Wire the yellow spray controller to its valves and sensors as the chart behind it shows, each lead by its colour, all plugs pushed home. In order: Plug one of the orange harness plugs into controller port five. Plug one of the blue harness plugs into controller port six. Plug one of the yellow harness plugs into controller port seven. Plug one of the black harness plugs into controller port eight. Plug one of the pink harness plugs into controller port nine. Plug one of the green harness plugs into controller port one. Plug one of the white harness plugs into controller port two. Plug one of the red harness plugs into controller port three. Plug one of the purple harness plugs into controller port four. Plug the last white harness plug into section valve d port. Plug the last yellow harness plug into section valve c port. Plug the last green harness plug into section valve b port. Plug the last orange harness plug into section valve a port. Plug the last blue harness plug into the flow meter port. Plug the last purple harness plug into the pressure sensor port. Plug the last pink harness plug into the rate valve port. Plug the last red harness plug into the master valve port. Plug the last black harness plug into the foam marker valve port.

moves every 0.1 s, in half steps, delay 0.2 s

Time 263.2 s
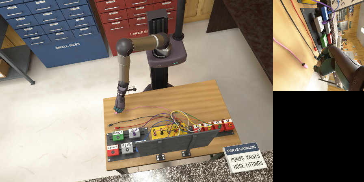C559 R423832408443581485524500403011t515528624i515565626m506543574r490540566l479539559e457703442

R502504504
hold
hold
R496518502497500512500
R490536501494498523500
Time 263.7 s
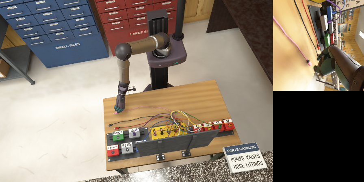C559 R422835410442580484526500403011t515528624i515565626m506543574r490540566l479539559e456705441

R490550501491498535500
R492550501490498537500
R496544504491498529500
R500536504
R500526504
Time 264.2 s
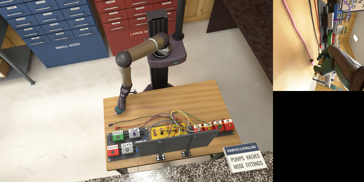C559 R420843409428567480527500404011t515528624i515565626m506543574r490540566l479539559e455719434

R502518502
R502510502500500500500
hold
hold
R502500502
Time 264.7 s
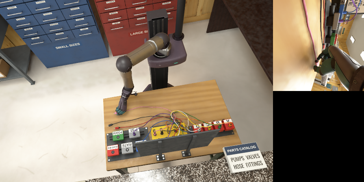C559 R420847409426564479527500404011t515528624i515565626m506543574r490540566l479539559e454725433

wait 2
Rt500505500i500494500
hold
Rt500505500i501493500
Rt500505500i501493499
Rt501500500i501495499
Rt501505498i502492497m500500499r500500499
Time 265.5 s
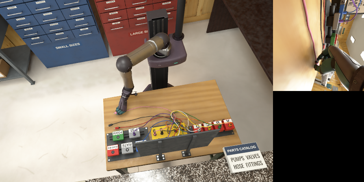C559 R420847409426564479527500404005t515532625i515561626m506543574r490540566l479539559e454725433

Rt501511496i502487495m500500497r500500497l500500497
Rt501516495i502485495
Rm500500497r500500497l501500497
Rt501513496i502488496m500500497r500500497l501501498
Rt502514495i503486495m500500497r500500497l501501498
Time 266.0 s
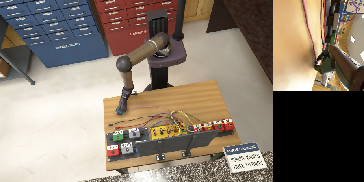C559 R420847410426564479527500404003t515533624i516558626m507543571r490540563l479539557e454725433

Rm500500497r500500497l500500498
Ri502486495m500500497r500500497l500500498
Rm500500497l500500498
R502496502m500500497r500501497l500501498
R502472496500504496500t501513496i502488495m500500497l500501498e505464507
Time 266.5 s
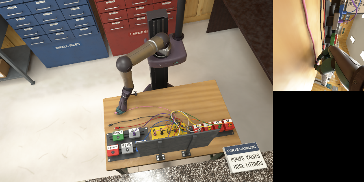C559 R420847410426564479527500404003t515533624i516558626m507544567r490540559l479540553e454725433

R504440484503508490500t501511497i502489496e517424516
R508404457505520470500t501507498i501494498m500501498r499501499l500501499
R515380429509532453500t501506499m500501499r499502500
R523378406508542437500t501507498m500501500l500500501
R526388396507548428500t501509498i501492498l500500501
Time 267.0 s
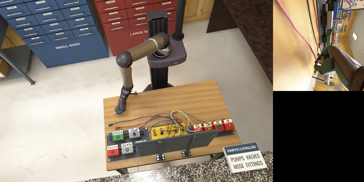C559 R421836404433573486519499402004t515532624i516559625m507545563r490542557l478542551e458709437

R526404394501550424500t501511497i501490497r500501499
R524418396497550423500t501512496i502489496m500500499l500500499
R522428398492550423500t501513496i502487495
R522438398485550424500t501514496i502486495
R522444398479550426500
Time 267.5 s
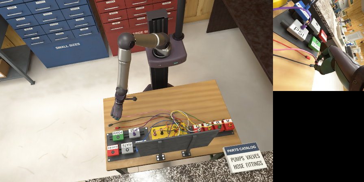C559 R427818384476597503485499401004t515533624i516559625m507545563r490543556l478542551e460691450

R524452398475550427500
R526458396469550431500
R531466392464550432500
R535472385458550436500
R540482377456548439500
